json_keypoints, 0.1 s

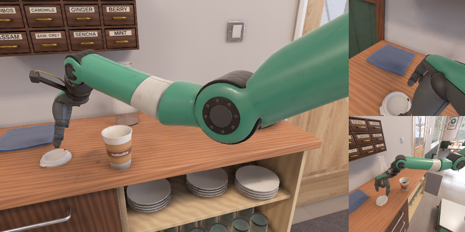R 772 523 990, -2 34 -94, 100 5 0, 49, tips 22 11 153, 21 106 155, 9 54 93. Camera 45 413 1305, 87 -32 -38, -35 -94 -2
{"arm": {"points": [774.3, 481.4, 1102.2, 737.9, 521.0, 989.6, 806.4, 524.3, 989.5], "thumb": [21.6, 10.9, 153.5], "index": [21.1, 105.8, 155.0], "middle": [8.8, 53.9, 92.8]}}

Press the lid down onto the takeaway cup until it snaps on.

{"arm": {"points": [778.7, 489.5, 1082.8, 736.3, 528.9, 970.2, 816.8, 532.7, 970.1], "thumb": [21.7, 2.7, 153.4], "index": [21.2, 113.4, 154.9], "middle": [8.8, 54.0, 93.0]}}
